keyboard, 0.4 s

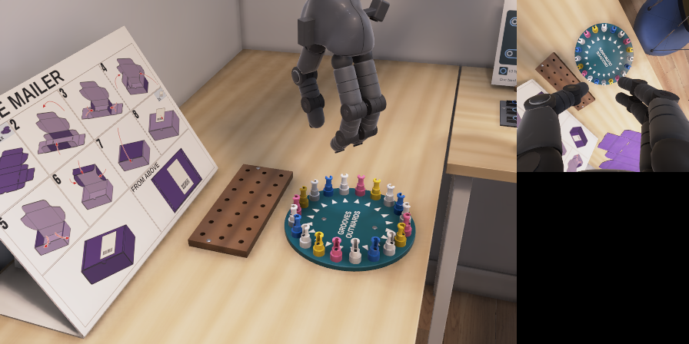R 83 345 666, 0 100 1, 50 0 -86, 48, tips 0 -36 176, 15 35 178, -15 34 178. Base. Camera 538, -3 53 85, 100 5 0

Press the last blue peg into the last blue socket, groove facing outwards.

esc
